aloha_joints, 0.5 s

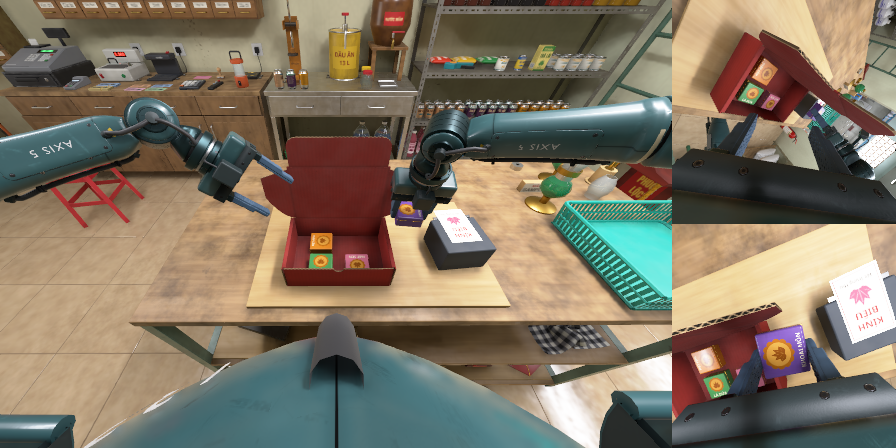R joints 107 40 -113 106 -94 70 -108, 495 -166 153, 24 -1 -97, -10 -100 -1, 57. L joints 90 57 -89 104 -59 56 64, 470 122 225, 8 -71 -70, 41 -61 68, 72. Torso joints 406. Base. Head 0 46. Camera 110 0 515, 69 0 -72, 0 -100 0
[1.577, 0.994, -1.551, 1.821, -1.023, 0.970, 1.121, 0.66, 1.864, 0.691, -1.964, 1.844, -1.635, 1.223, -1.889, 0.52, 0.406, 0.000, 0.000, 0.000, 0.002, 0.804]

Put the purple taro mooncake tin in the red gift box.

[1.321, 1.075, -1.385, 1.611, -0.521, 0.847, 1.025, 0.66, 1.763, 0.375, -1.925, 1.679, -1.654, 1.201, -1.811, 0.43, 0.406, 0.000, 0.000, 0.000, 0.002, 0.803]
